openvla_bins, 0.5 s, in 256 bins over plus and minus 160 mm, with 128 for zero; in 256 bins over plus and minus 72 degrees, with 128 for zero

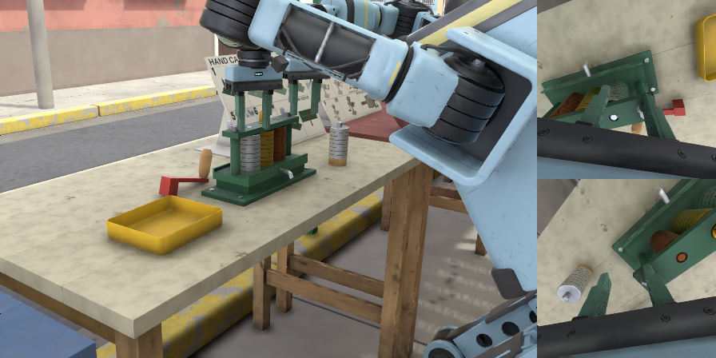R 86 -168 1310, -2 95 30, -90 11 -42, 46. L -31 -117 1150, -1 95 31, -90 12 -41, 46. Base. Camera 1201, 1 -95 -30

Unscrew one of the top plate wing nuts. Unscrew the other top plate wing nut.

113 121 149 128 147 134 106 114 121 150 128 147 133 106 128 128 128
